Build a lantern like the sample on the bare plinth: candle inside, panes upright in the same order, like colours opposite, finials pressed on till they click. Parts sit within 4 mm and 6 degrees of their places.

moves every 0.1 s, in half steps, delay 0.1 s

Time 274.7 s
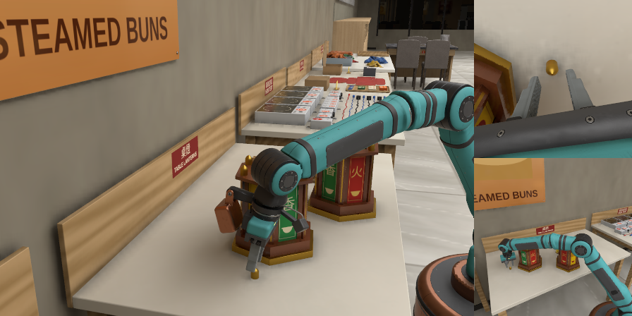C517 R513641489481598507468500405038

R503526501
R503514501
hold
hold
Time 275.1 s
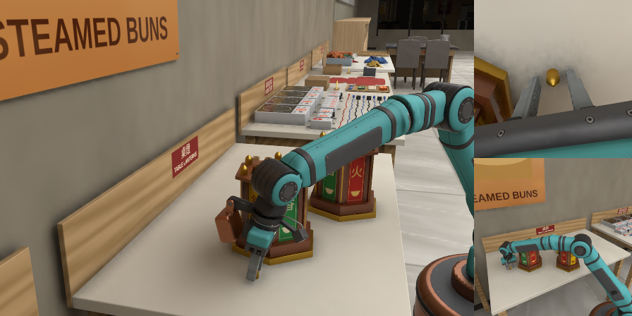C517 R513647489481598507468500405038

R503496501500500500462
hold
hold
hold
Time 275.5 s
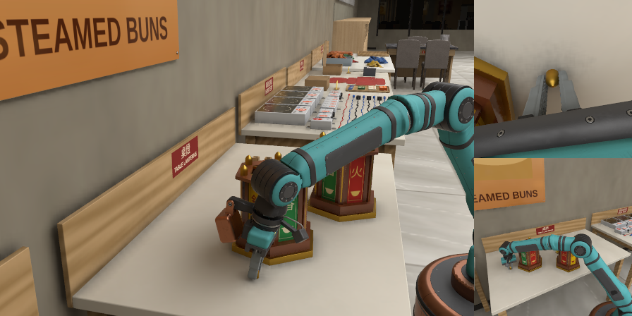C517 R513647489481598507468500405018

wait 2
R502470499
R502440499
R503400501
R501372502
R501350502
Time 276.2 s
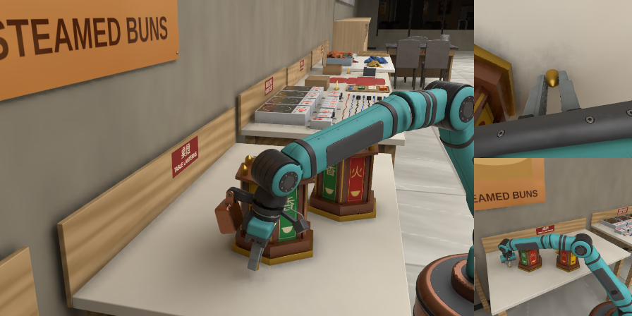C517 R513639489481598507468500405018

R503340503
R509336508
R515336514
R527342531
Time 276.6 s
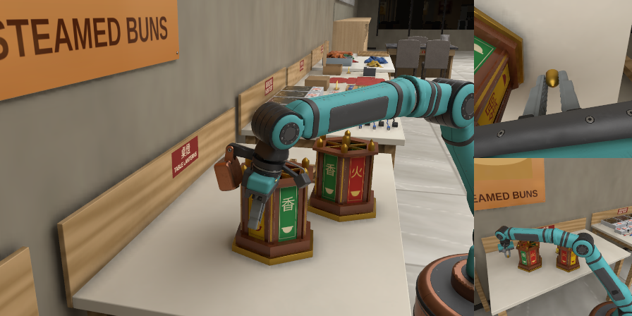C517 R513613489481598507468500405018

R541352547
R562370570
R578390586
R592422604
